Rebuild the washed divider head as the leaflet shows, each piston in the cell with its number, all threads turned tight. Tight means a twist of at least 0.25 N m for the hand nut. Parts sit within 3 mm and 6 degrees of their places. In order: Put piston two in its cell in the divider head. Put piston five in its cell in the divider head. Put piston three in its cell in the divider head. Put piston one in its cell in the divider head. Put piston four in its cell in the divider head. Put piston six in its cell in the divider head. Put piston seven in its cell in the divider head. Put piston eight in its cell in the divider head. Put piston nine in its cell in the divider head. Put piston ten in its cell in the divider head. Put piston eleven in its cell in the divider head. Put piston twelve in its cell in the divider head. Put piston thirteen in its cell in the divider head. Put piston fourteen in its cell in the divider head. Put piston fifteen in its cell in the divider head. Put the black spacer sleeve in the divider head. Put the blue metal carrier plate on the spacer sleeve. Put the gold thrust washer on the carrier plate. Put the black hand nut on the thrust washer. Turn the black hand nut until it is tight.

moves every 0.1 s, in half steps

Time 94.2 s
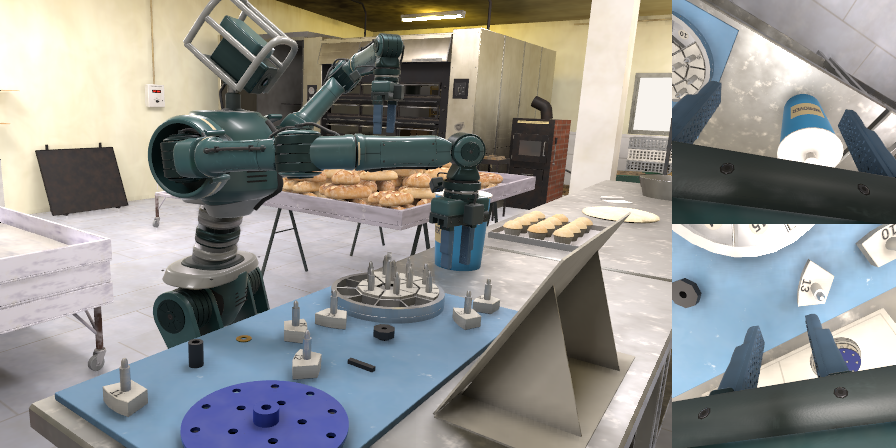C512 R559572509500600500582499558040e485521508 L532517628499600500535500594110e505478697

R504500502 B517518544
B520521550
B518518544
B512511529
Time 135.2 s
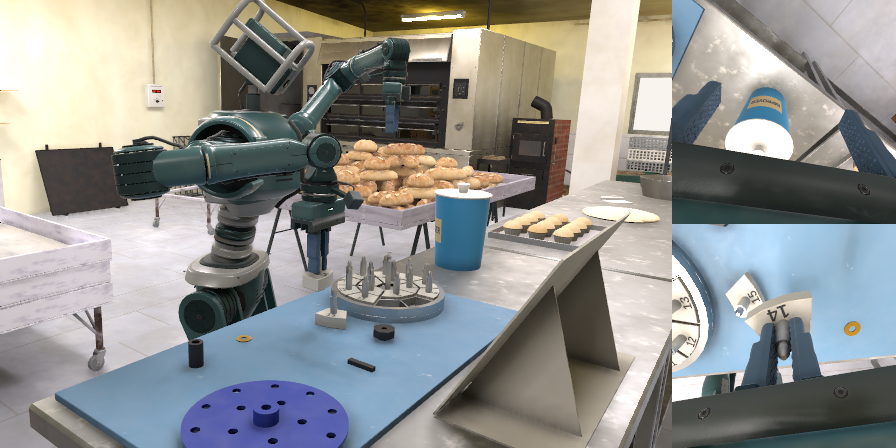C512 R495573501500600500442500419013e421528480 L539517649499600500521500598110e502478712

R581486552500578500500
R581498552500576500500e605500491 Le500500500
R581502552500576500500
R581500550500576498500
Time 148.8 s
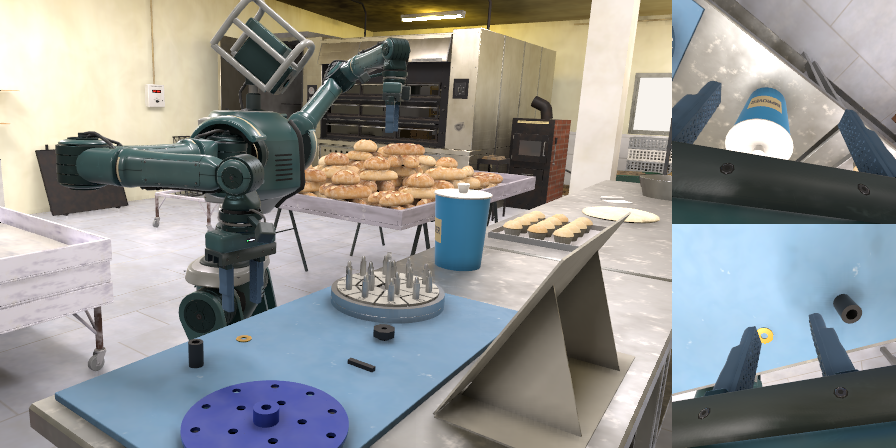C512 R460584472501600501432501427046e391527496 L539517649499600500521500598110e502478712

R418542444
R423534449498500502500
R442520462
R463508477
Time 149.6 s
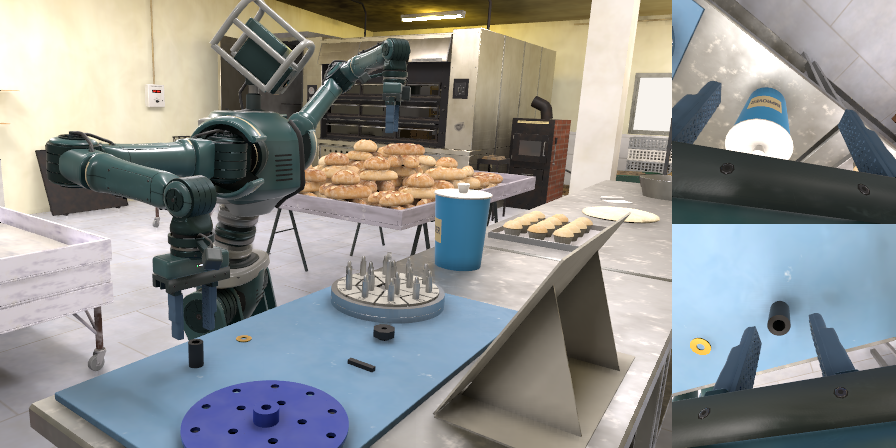C512 R444590462500600500432500427046e383527503 L539517649499600500521500598110e502478712

R502508506500500500496
R501522512500500500492
R499542512
R499554508500500500497
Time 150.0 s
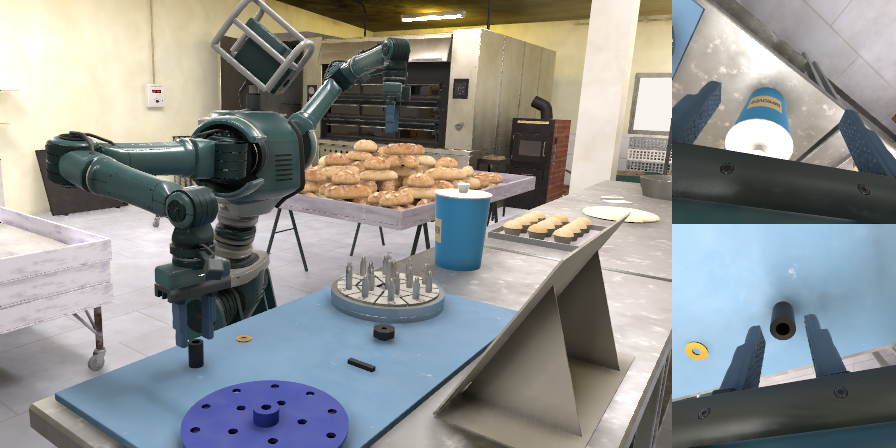C512 R444595464500600500432500427038e383527504 L539517649499600500521500598110e502478712

R500548504
R500532502
R500514500e498510500
R500504500e498508502
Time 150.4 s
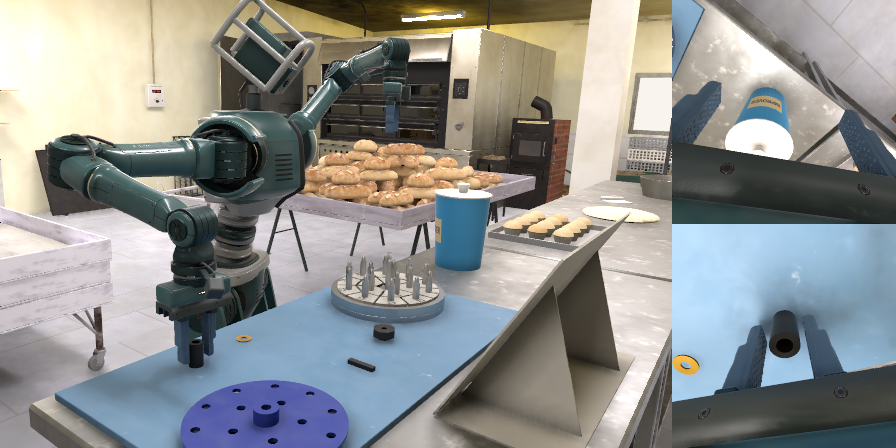C512 R445602465500600500432500427035e383528503 L539517649499600500521500598110e502478712

hold
R498502500500500500465
R500500500
hold
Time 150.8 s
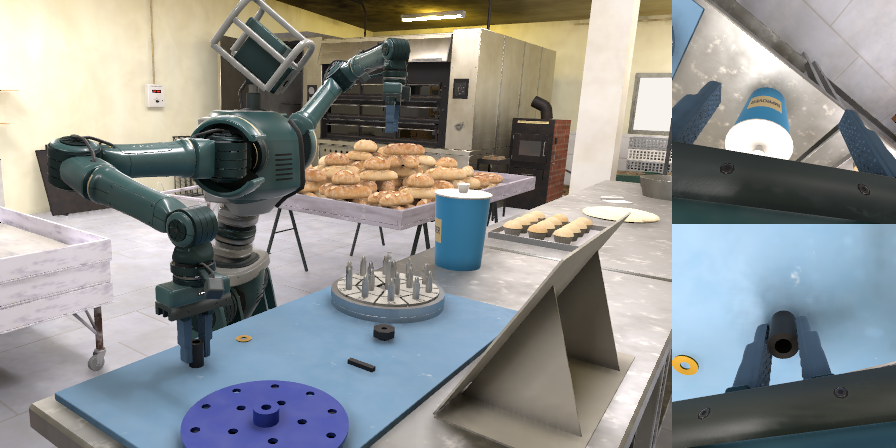C512 R444602465500600500432500427023e383529503 L539517649499600500521500598110e502478712

hold
R500498500
R500484500
R502462500
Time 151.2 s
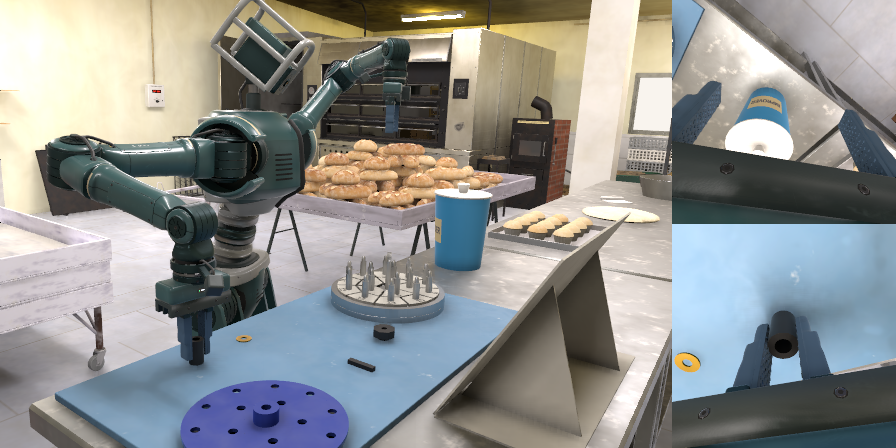C512 R444601464500600500432500427023e383528503 L539517649499600500521500598110e502478712

R506432504
R511410511e496492506
R522402524e500494500
R536406535e509494491
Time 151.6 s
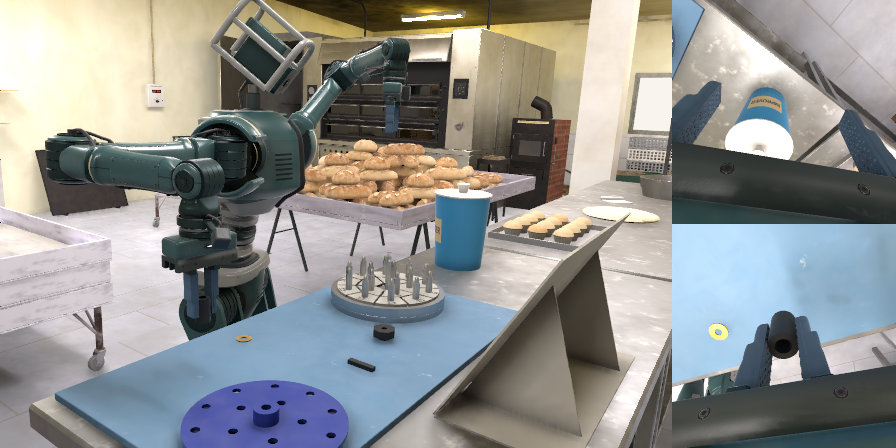C512 R448581468501600500432500427023e382527504 L539517649499600500521500598110e502478712

R549418545e524490478
R560432556e532498468
R570450567
R575468571
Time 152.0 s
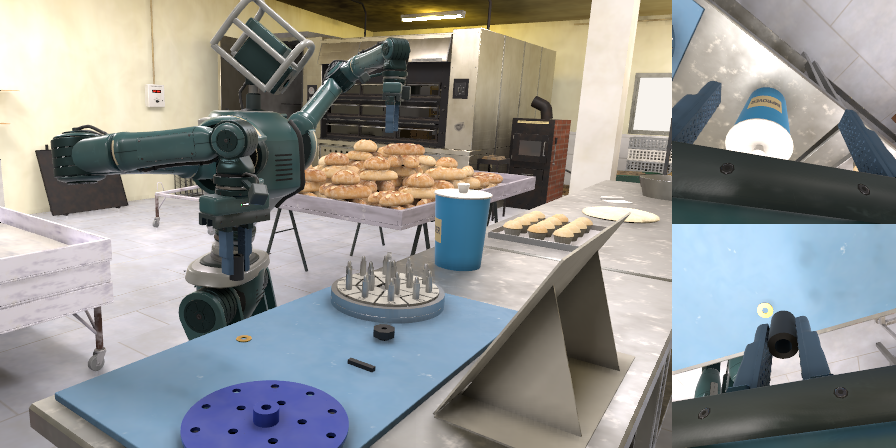C512 R461568480500600500432500427023e388525498 L539517649499600500521500598110e502478712

R577488575
R581496578
R581500578
R581500576
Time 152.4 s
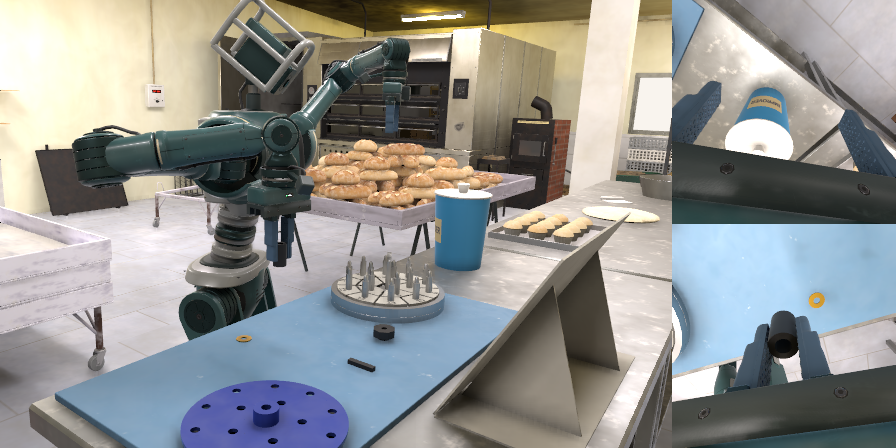C512 R477567495500600500432500427023e402525488 L539517649499600500521500598110e502478712

R579502576
R579502576
R581500576
R579500576
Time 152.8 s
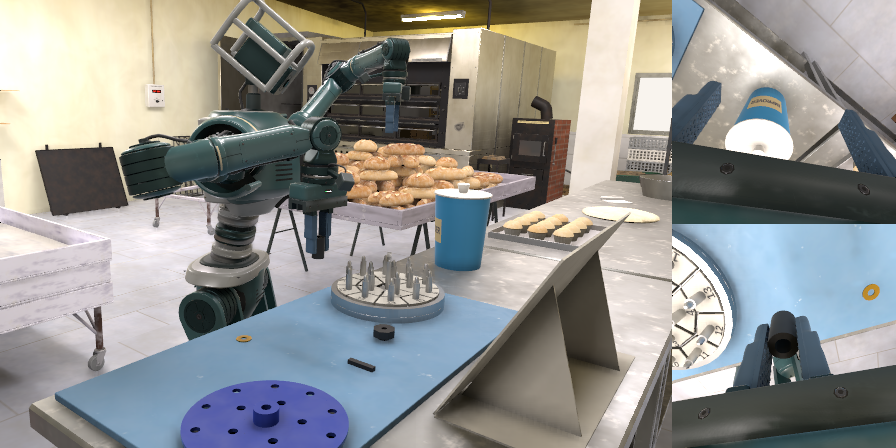C512 R494567511500600500432500427023e425528480 L539517649499600500521500598110e502478712

R579500576
R581500576e632512499
R579500576e627506513
R581500578
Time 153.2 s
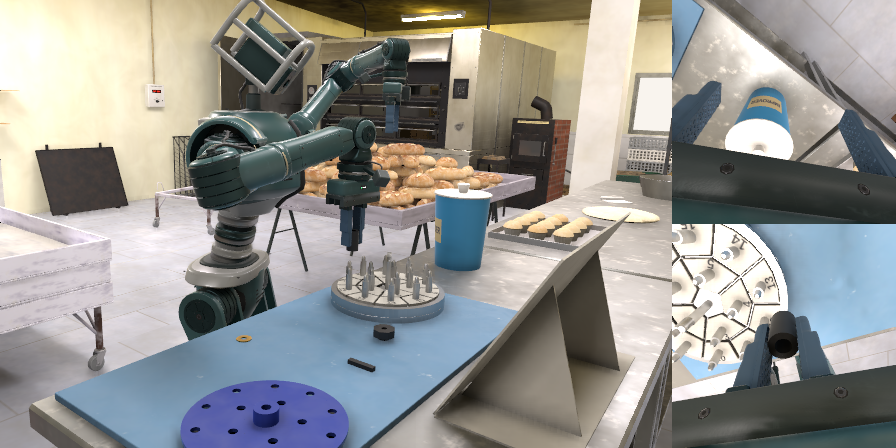C512 R511567526500600499432499427023e453531479 L539517649499600500521500598110e502478712

R579500578
R577502574
R573506569
R564512561502500500500
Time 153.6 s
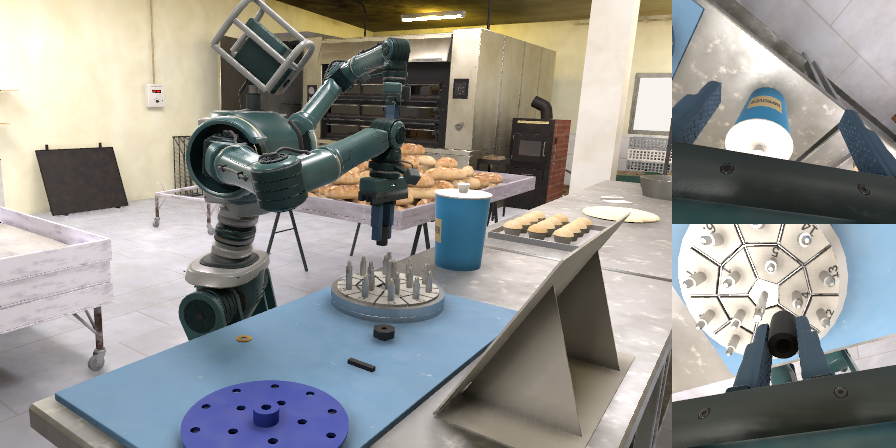C512 R527568541499600499432499427023e477532487 L539517649499600500521500598110e502478712

R540518537
R515520515
R502514502
R500506500
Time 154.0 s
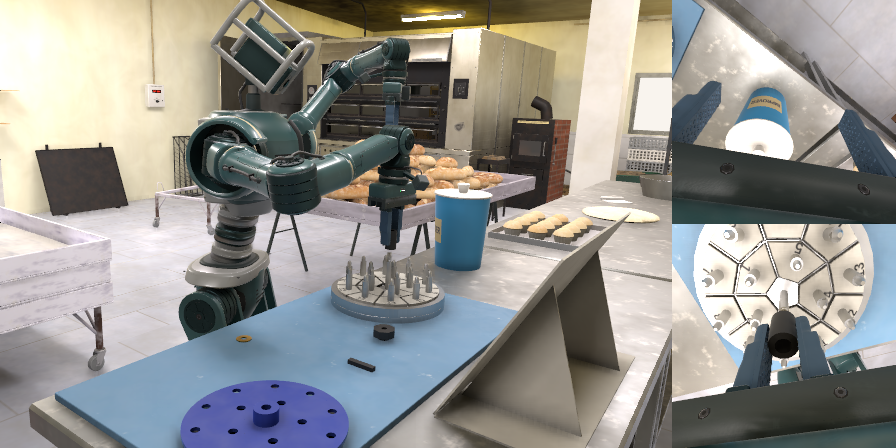C512 R531571544500600500432500427023e482534491 L539517649499600500521500598110e502478712

hold
hold
hold
R498502500
R498504500500500498500
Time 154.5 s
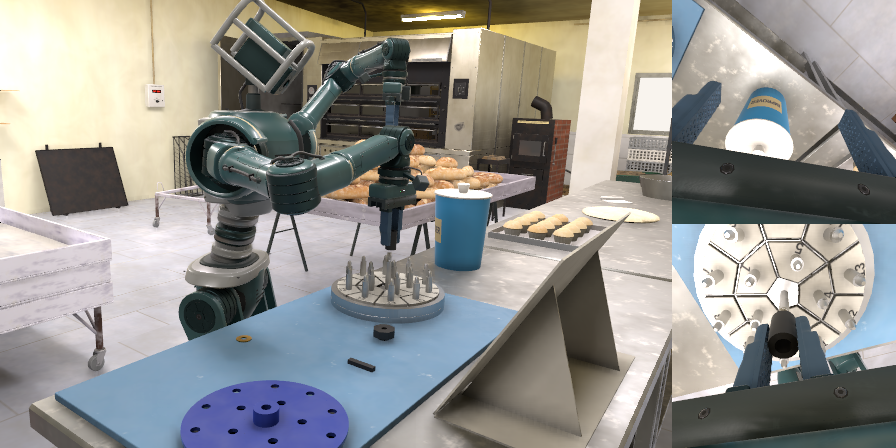C512 R531572544500600500432500427023e482534491 L539517649499600500521500598110e502478712

R500508500
R500510500
R500512500
R500512500
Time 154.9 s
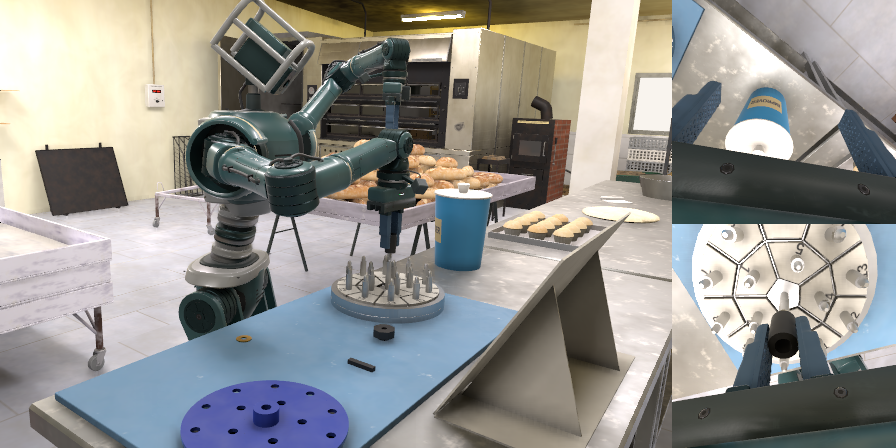C512 R531574544500600500432500427023e482535490 L539517649499600500521500598110e502478712

R500512500
R500512500
R500512500
R500510500
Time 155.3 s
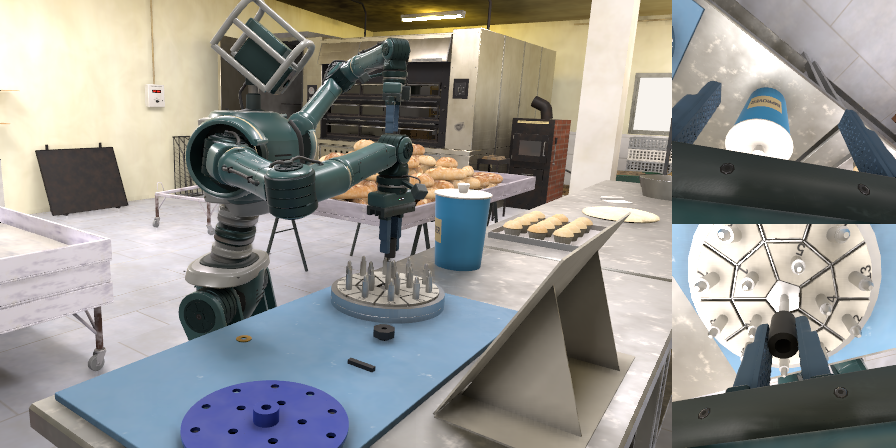C512 R531576544500600500432500427023e481536490 L539517649499600500521500598110e502478712

R500510500
R500512500
R498512500
R498512500
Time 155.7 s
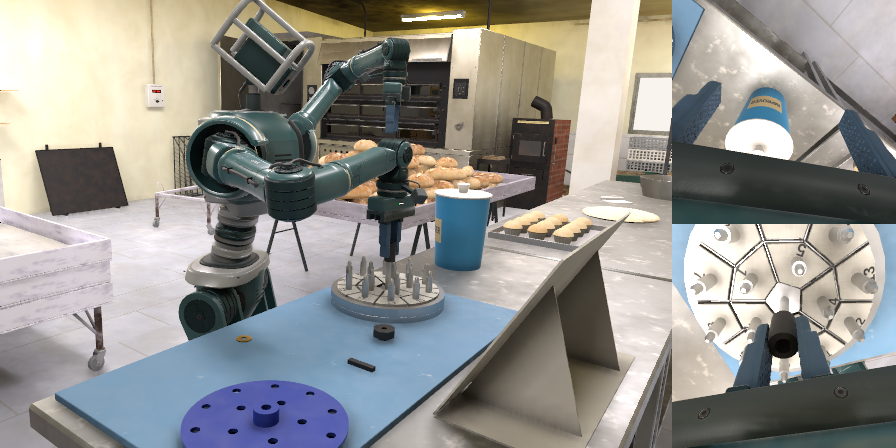C512 R530578544500600500432500427023e481537490 L539517649499600500521500598110e502478712

R500510500
R502510500
hold
hold
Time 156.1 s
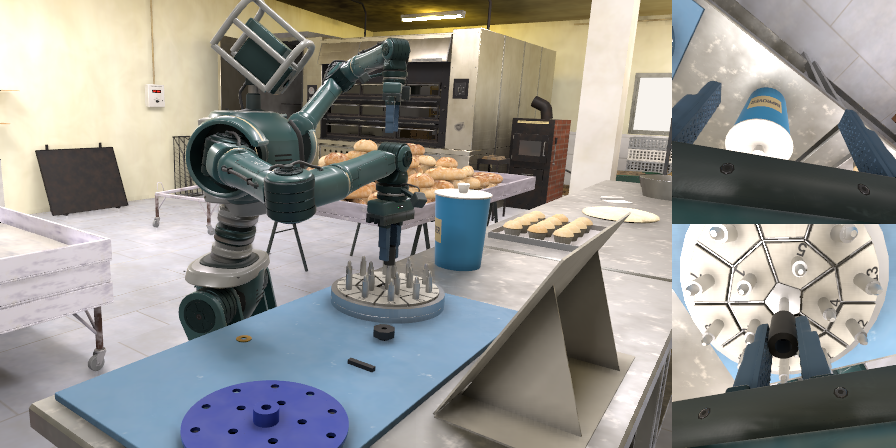C512 R530580545500600500432500427023e481538490 L539517649499600500521500598110e502478712

hold
R500508498
R500516498
R500530498
R500542498
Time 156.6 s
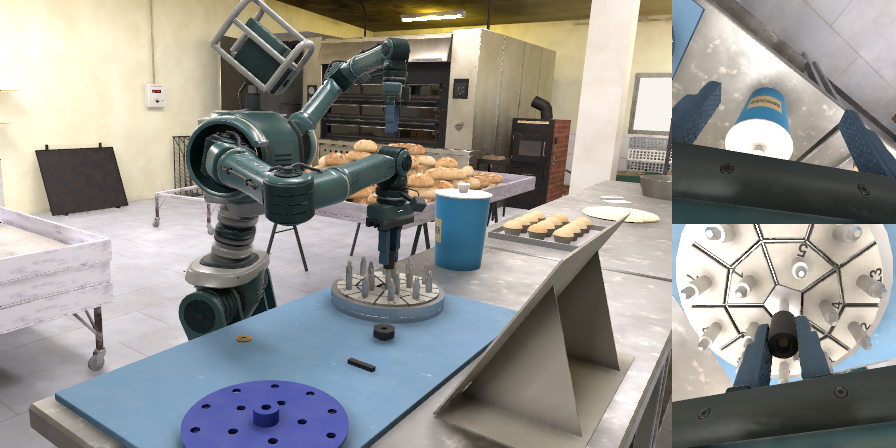C512 R530583545500600500432500427023e480539490 L539517649499600500521500598110e502478712

R502548498
R500548498
R502538498e498506500
R500526498e498502500
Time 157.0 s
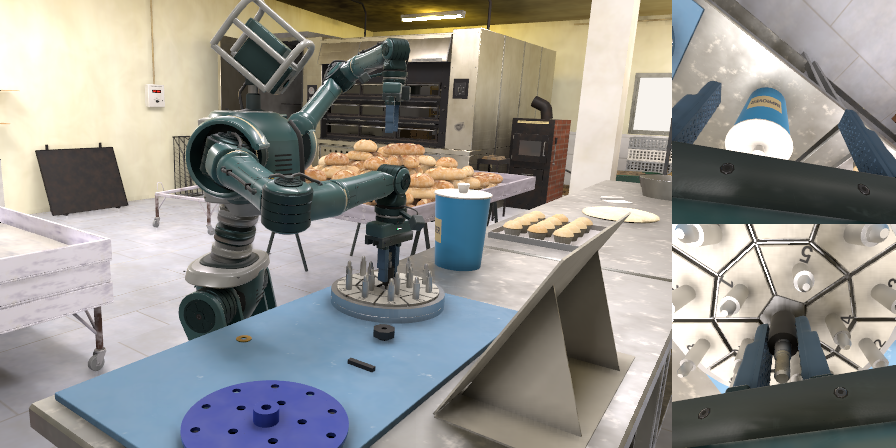C512 R530593545500600500432500427023e480542490 L539517649499600500521500598110e502478712

hold
R500504498
hold
hold
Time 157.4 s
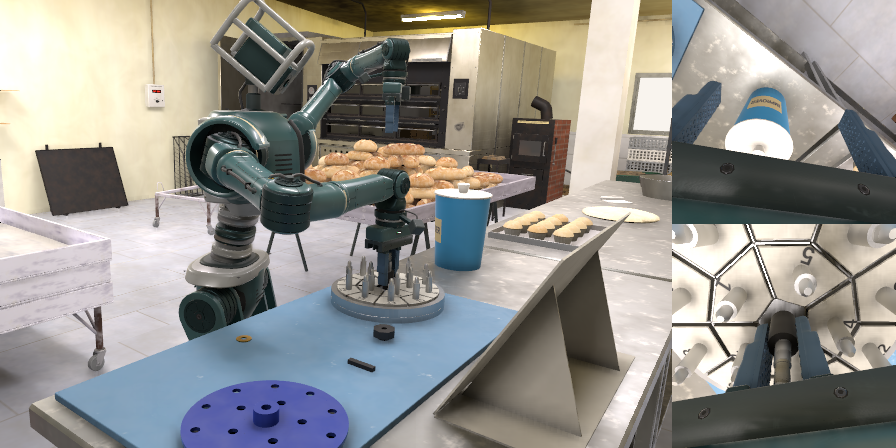C512 R530594544500600500432500427023e479542490 L539517649499600500521500598110e502478712

R502500498500500502512
hold
hold
R498496502
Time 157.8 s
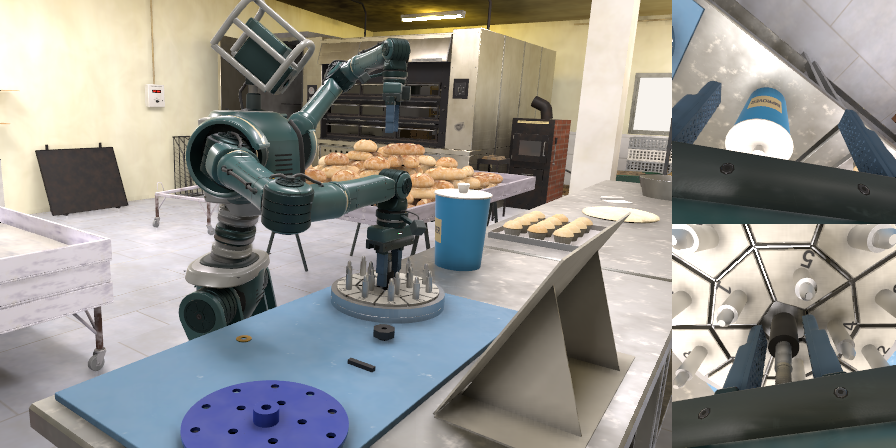C512 R531594544500600500432500427035e480542490 L539517649499600500521500598110e502478712

R498482502
R500462500
R502432500
R500410500
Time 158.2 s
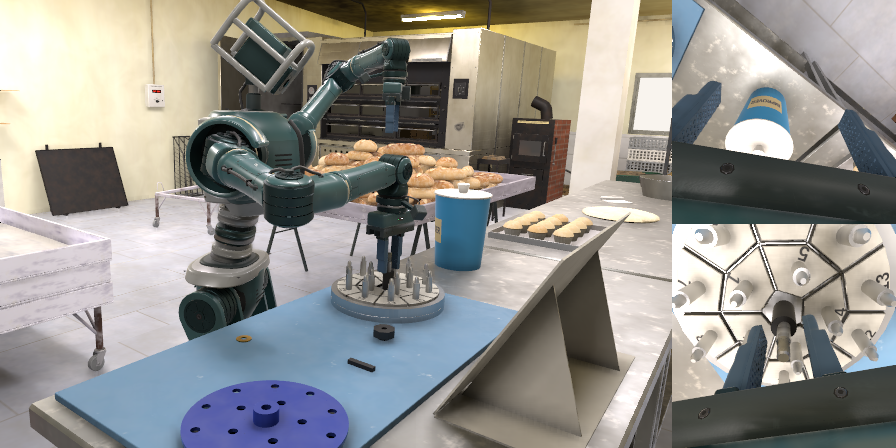C512 R531586544500600500432500427035e480539490 L539517649499600500521500598110e502478712

R498412494
R493430483500500500521
R483456455
R469476424
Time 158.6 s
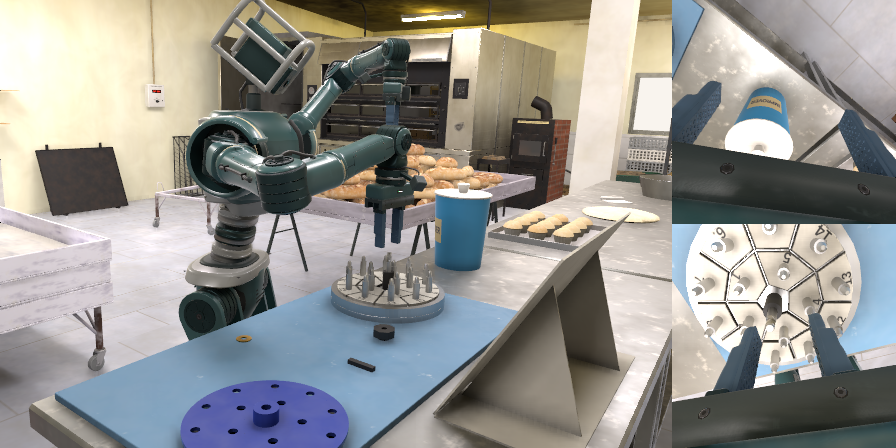C512 R529571540500600500432500427045e478533488 L539517649499600500521500598110e502478712

R463492403
R459498397
R459502397
R459502397
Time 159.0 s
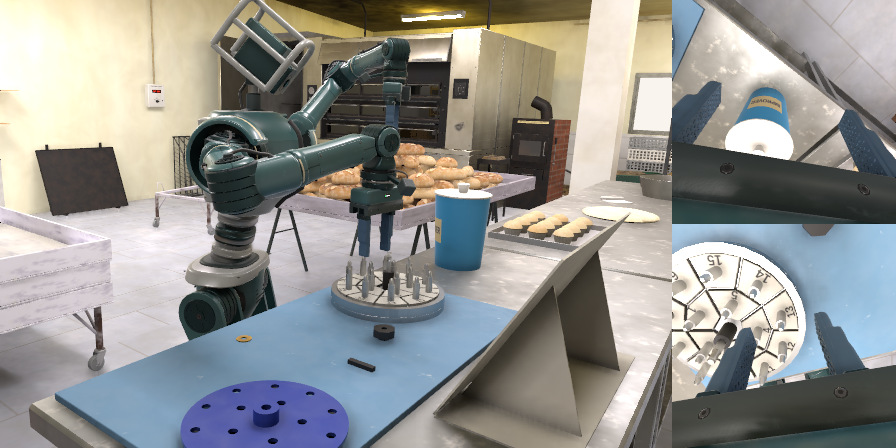C512 R520570520500600500432500427056e459533480 L539517649499600500521500598110e502478712

R461500397
R459500397
R459500397
R461500397
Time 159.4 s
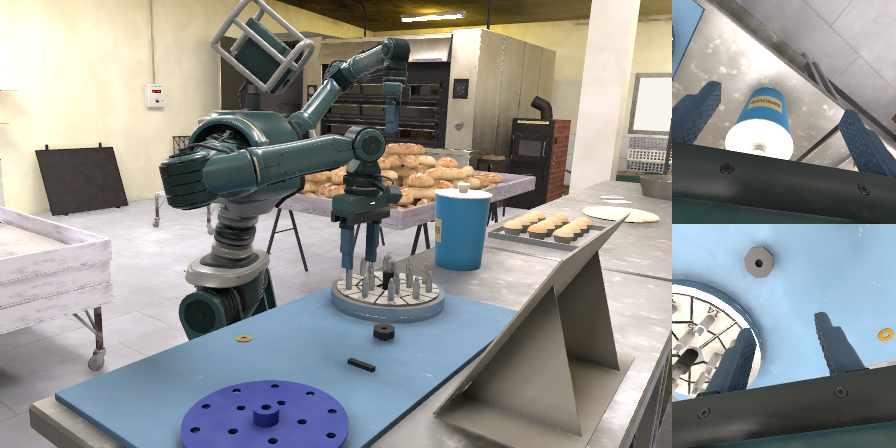C512 R512570498500600501432500427056e441531478 L539517649499600500521500598110e502478712

R461500399
R459500397
R459500397
R459500397
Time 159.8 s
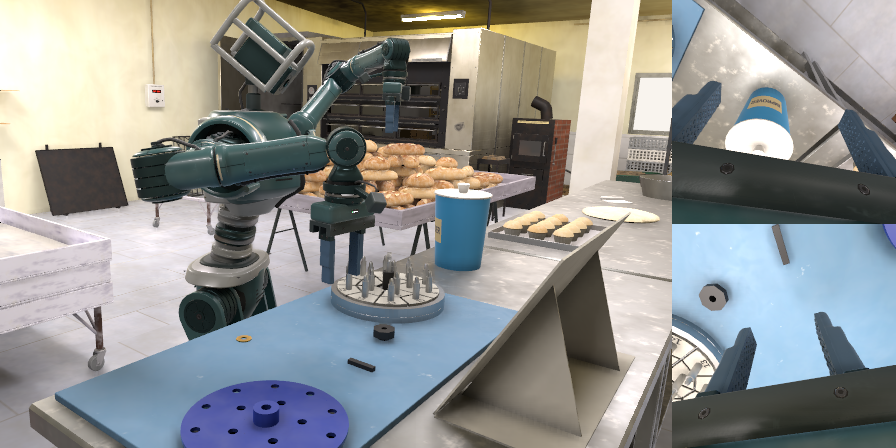C512 R503570477500600501432501427056e430529479 L539517649499600500521500598110e502478712

R459500397
R461500397
R461502397498500500500
R461508397
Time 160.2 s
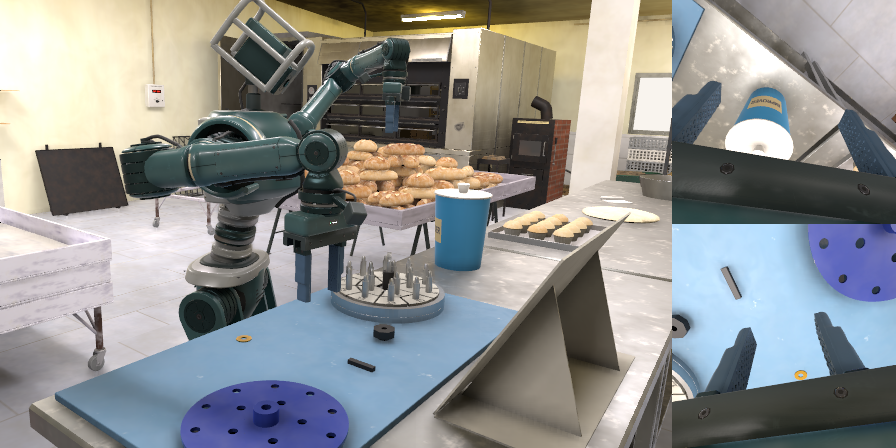C512 R493570453500600501432501427056e425528480 L539517649499600500521500598110e502478712

R461522401
R462538405
R464550407
R466552411
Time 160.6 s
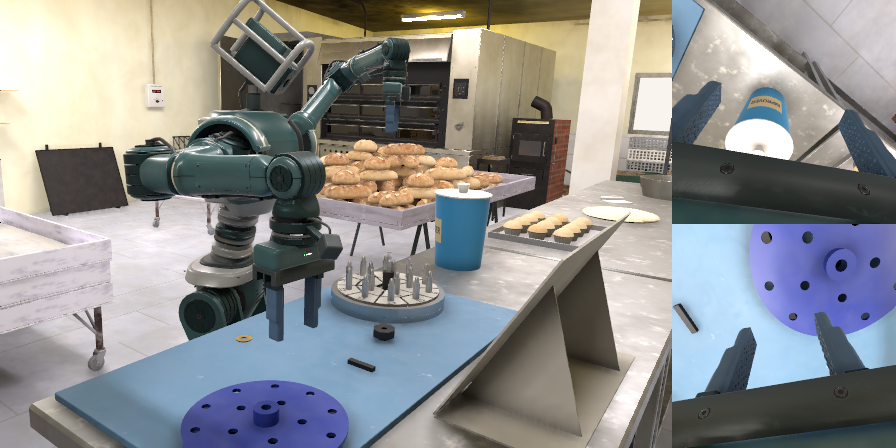C512 R485578433500600501432500427056e426528479 L539517649499600500521500598110e502478712

R466546415
R469534424
R480518442
R490508465
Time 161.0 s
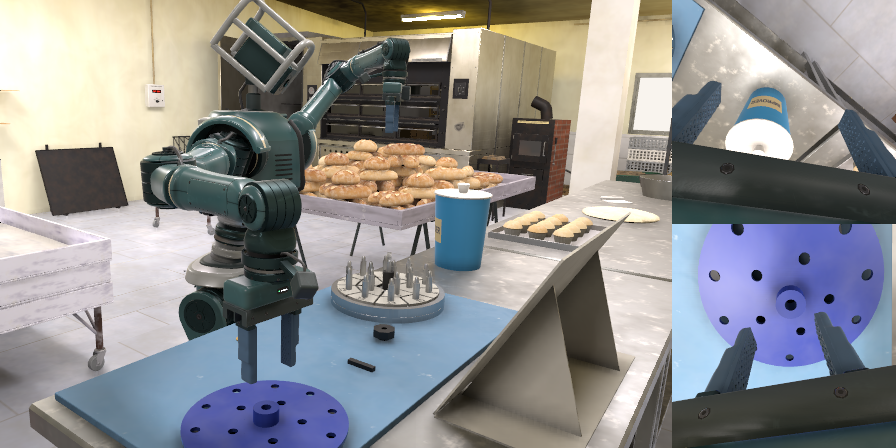C512 R479584419500600501432501427056e433531478 L539517649499600500521500598110e502478712

R499502486
hold
hold
R500500500
R500502500500500500497
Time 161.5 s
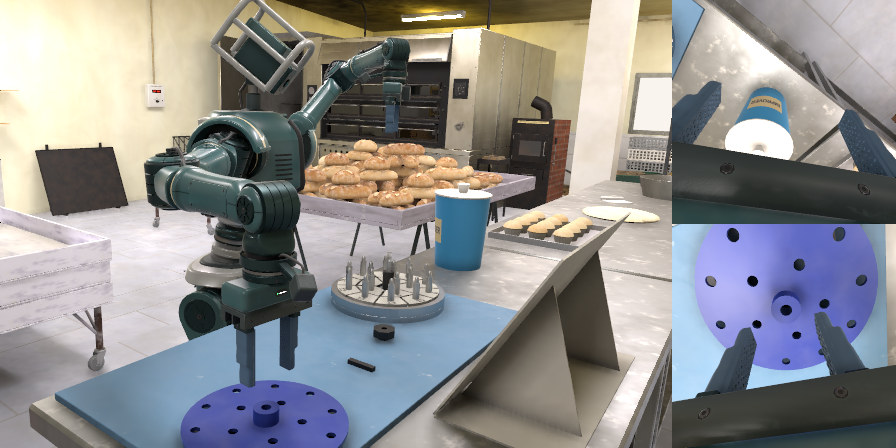C512 R479584418500600500432500427056e435531478 L539517649499600500521500598110e502478712

R498508500
R498520500500500500496
R496536498
R496550498
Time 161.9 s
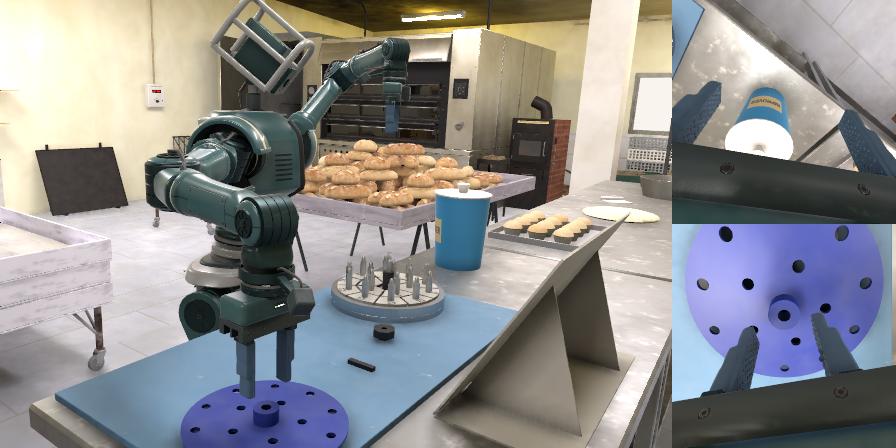C512 R478590418500600500432500427050e434532478 L539517649499600500521500598110e502478712

R498556500
R500552500500500500495
R500538500
R500524500
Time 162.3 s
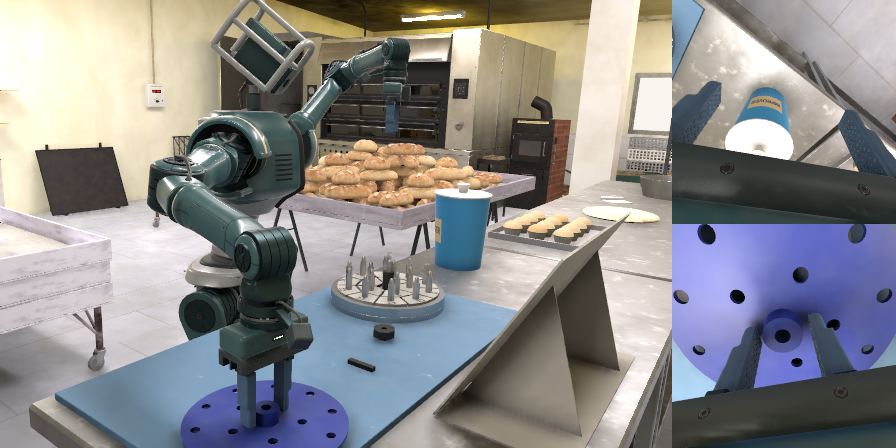C512 R478599418500600500432500427045e436534478 L539517649499600500521500598110e502478712

hold
hold
hold
R500500500500500500460
R500500500500500500460
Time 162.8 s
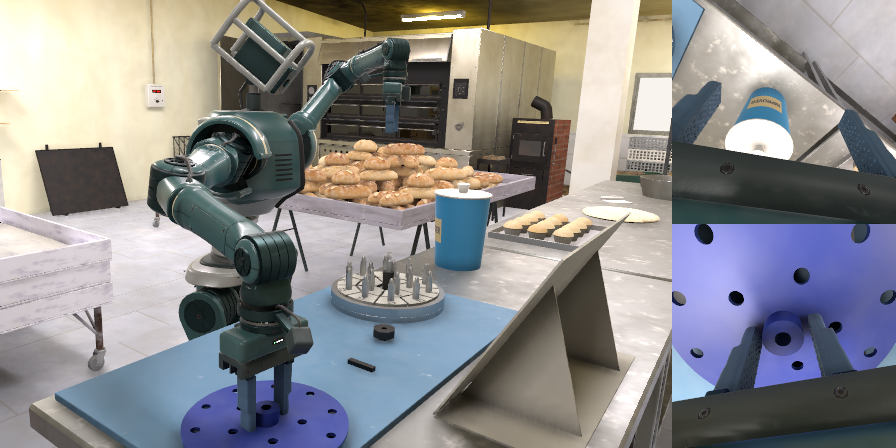C512 R478600418500600500432500427041e436534478 L539517649499600500521500598110e502478712

R500500500500500500460
hold
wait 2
R500492500
R500474500
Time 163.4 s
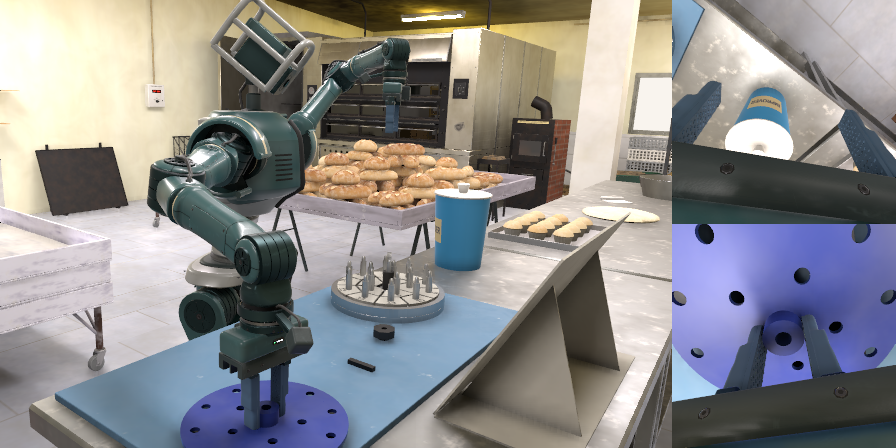C512 R478600418500600500432500427034e436534478 L539517649499600500521500598110e502478712

R502446500
R504418506
R505404514
R508404523
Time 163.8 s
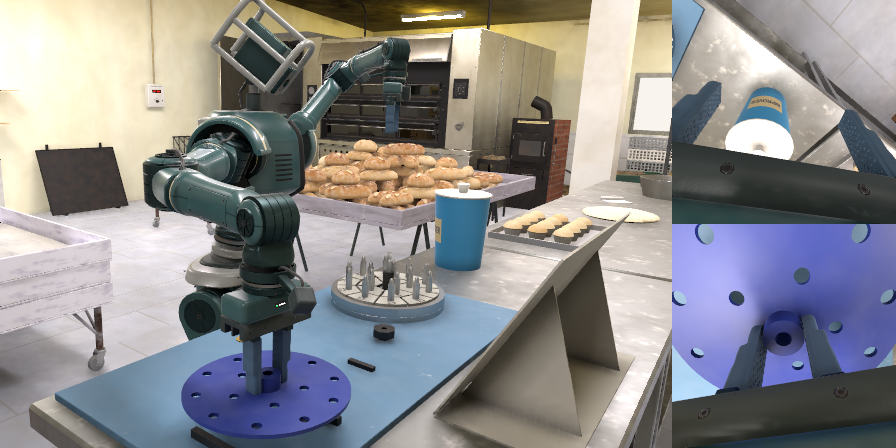C512 R478586419500600500432500427034e433531478 L539517648499600500521500598110e502478712

R514414535
R521424550
R526444566
R533468578500498500500
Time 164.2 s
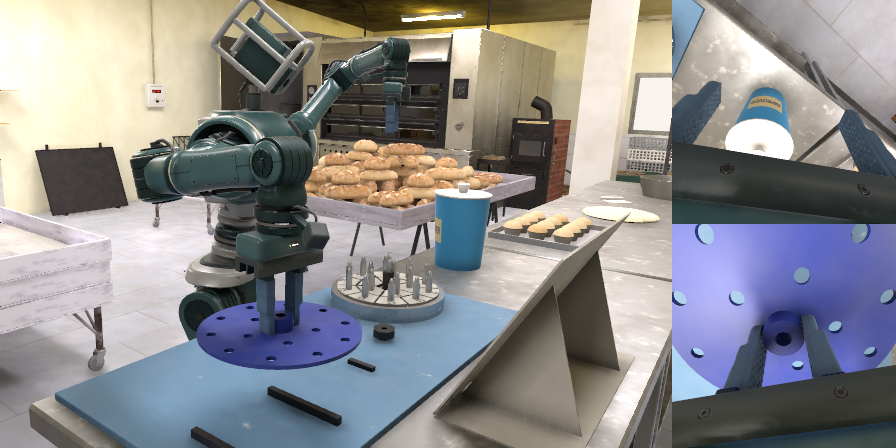C512 R482572426500600500432500427034e429528479 L539517648499600500521500598110e502478712

R534488587
R534496587
R534498589
R536498589
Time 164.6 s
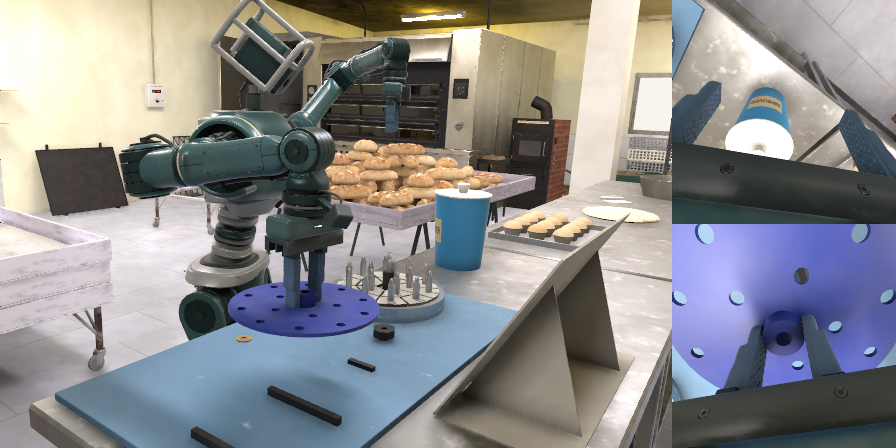C512 R490569446499600499432499426034e424527480 L539517648499600500521500598110e502478712

R536498589
R536498589
R534498589
R534498589
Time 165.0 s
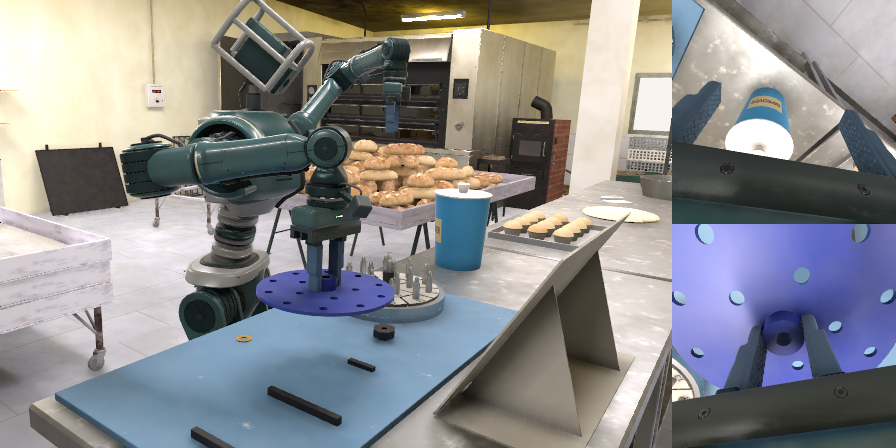C512 R497569464499600499432499426034e425527480 L539517648499600500521500598110e502478712

R534498589
R536498589
R534498587
R534498587
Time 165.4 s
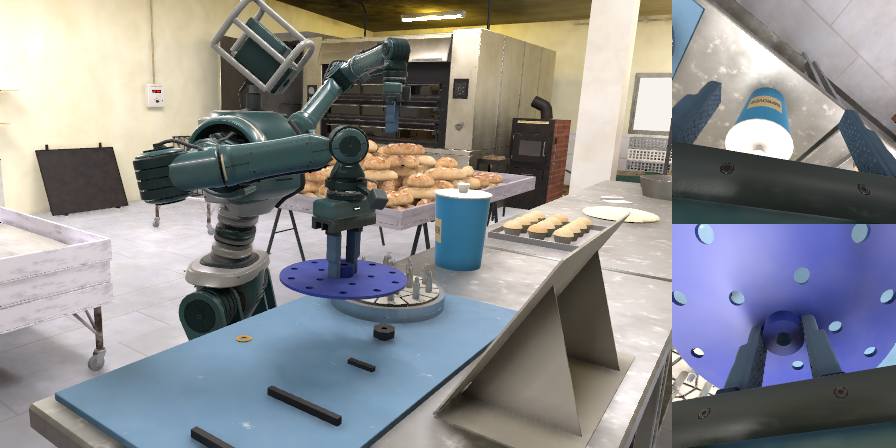C512 R504570482499600499432499426034e432530479 L539517648499600500521500598110e502478712

R534496587e550510495
R534496587e556510498
R534498587e558510500
R534498587e562512502
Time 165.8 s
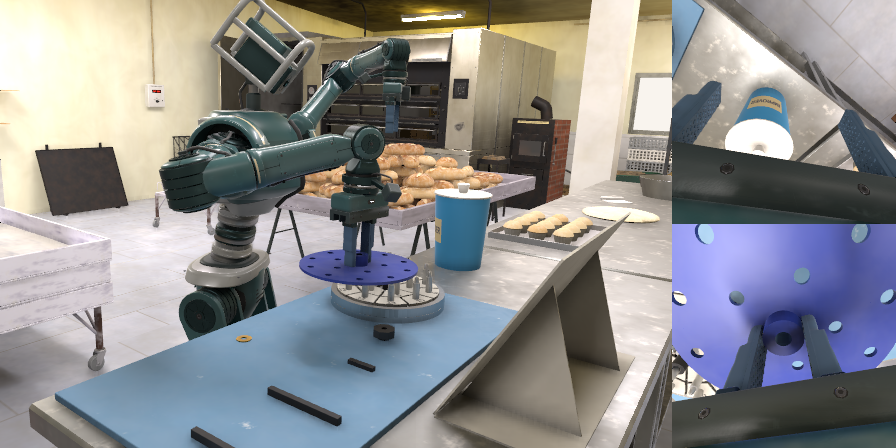C512 R512570500499600499432499426034e443532478 L539518649499600500521500598110e502478712

R534496587
R534496587
R534498589
R534498587
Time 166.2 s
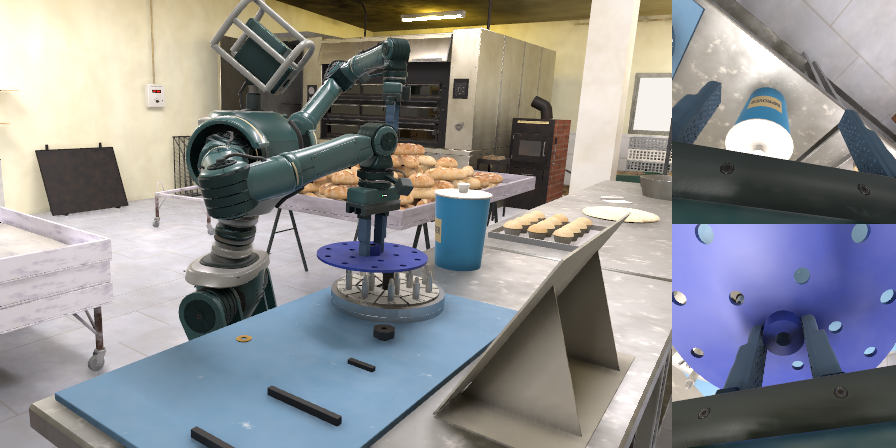C512 R518570516499600499432499426034e459535480 L539517648499600500521500598110e502478712

R534498587
R532496586e574490527
R532500584e572484531
R531504580e566490533
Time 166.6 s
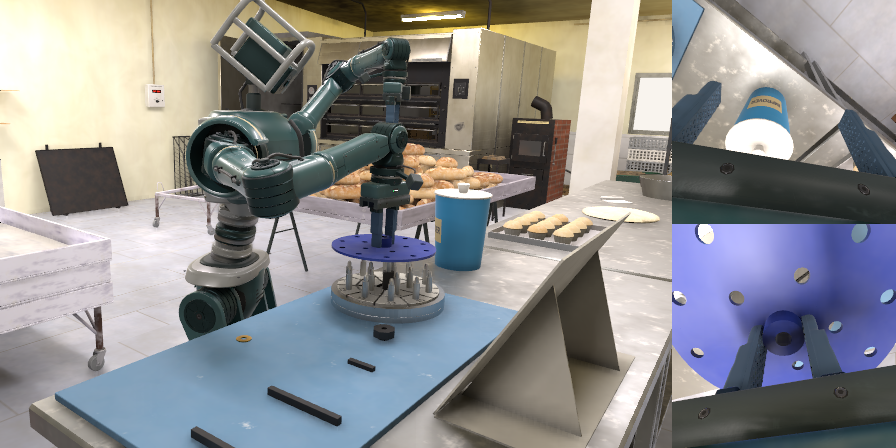C512 R526570534499600499432499426034e475534486 L539517648499600500521500598110e502478712

R524512564e548494525
R514516535e527492516
R505516510e508496505
R500506502e500496500
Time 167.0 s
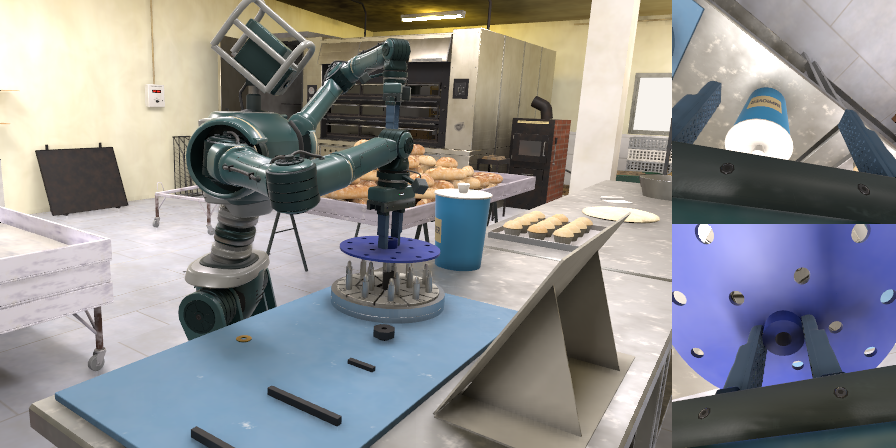C512 R530574545499600499432499426034e482533490 L539518649499600500521500598110e502479712

hold
hold
hold
R500498498
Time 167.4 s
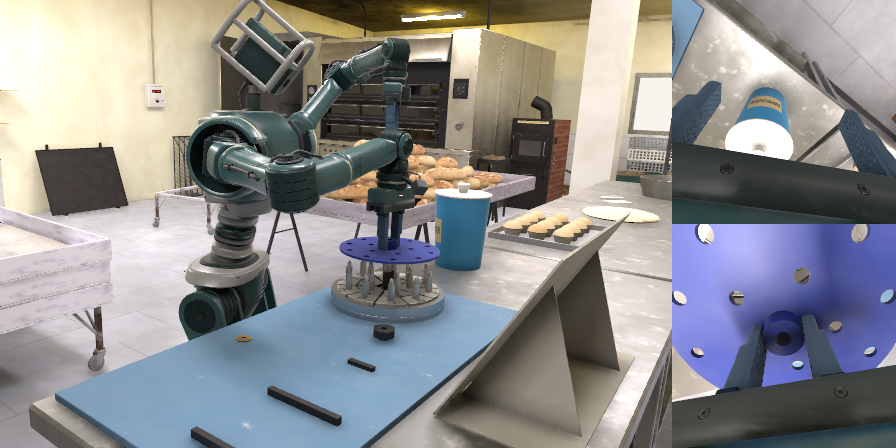C512 R530574545500600499433499426034e482533490 L539517649499600500521500598110e502478712

R500500498502502500500
R500504500
R500506502
R500506500
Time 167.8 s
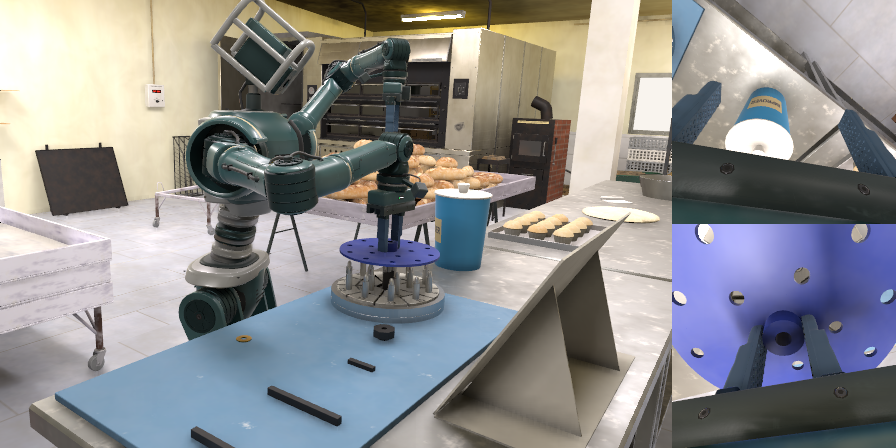C512 R530575545499600500432500427034e481534490 L539517649499600500521500598110e502478712

R500508500
R500508500
R500508500
R500508500
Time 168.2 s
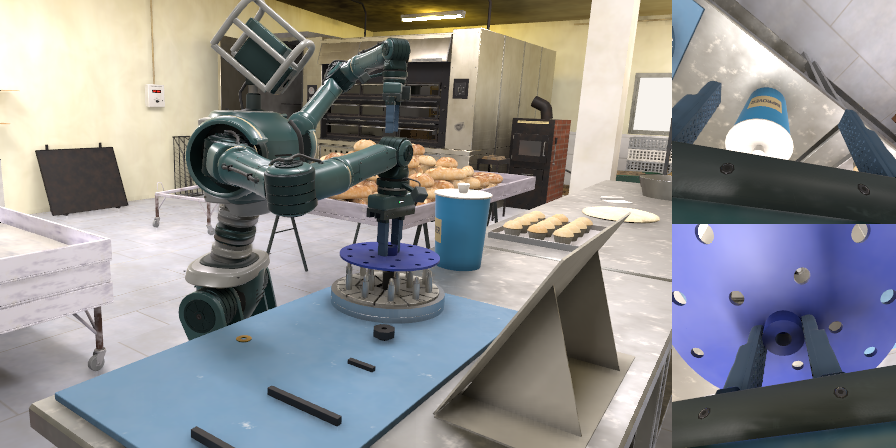C512 R530577544500600500432500427034e481535490 L539517649499600500521500598110e502478712

R500508500
R500508502
R500506500
R500508500
